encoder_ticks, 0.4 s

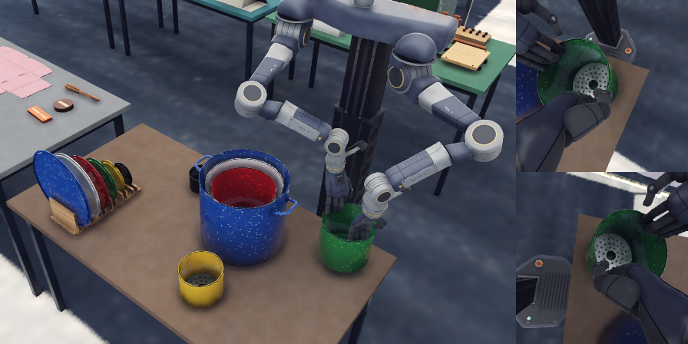R joints -12 65 -109 86 64 -65 46, 222 101 199, -31 -44 -84, 38 75 -54, 8, tips 51 86 77, 21 110 122, 4 109 123, -12 109 121, -40 112 96. L joints 66 77 -125 97 76 -62 -82, 352 331 201, 22 49 -84, 46 71 53, 10, tips 48 -87 75, 20 -111 122, 3 -111 124, -13 -110 121, -36 -109 99. Torso joints 724. Base. Camera 1435 623 1345, -63 -44 -64, -60 80 5
1914,2787,807,3028,2777,1307,2573,8,51,86,77,21,110,122,4,109,123,-12,109,121,-40,112,96,2795,2923,629,3152,2911,1346,1114,10,48,-87,75,20,-111,122,3,-111,124,-13,-110,121,-36,-109,99,724,0,0,2048

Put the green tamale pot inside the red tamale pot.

1914,2786,806,3033,2797,1286,2572,0,51,86,77,22,100,126,4,97,125,-12,98,123,-39,112,97,2797,2934,633,3149,2894,1343,1126,0,50,-87,77,21,-100,126,2,-100,127,-10,-96,124,-30,-114,95,724,0,0,2048
